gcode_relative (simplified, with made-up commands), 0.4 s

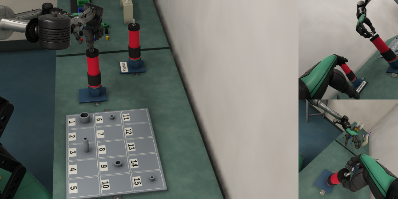R 448 -216 229, -2 0 -100, 55 83 -1, 36, tips 14 21 124, 24 73 126, 7 73 125, -10 40 66, -21 39 59. L 570 -13 156, 27 -66 -70, -26 65 -71, 96, tips 15 12 123, 21 -106 124, 4 -106 125, -12 -107 122, -28 -104 102. Base. Camera -525 -1660 1184, 54 61 -58, 75 -67 0

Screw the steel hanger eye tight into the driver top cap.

T1 G91 G1 X-0.8 Y-2.8 Z0.5 A0.5 B-0.2 C37.8 S36.9
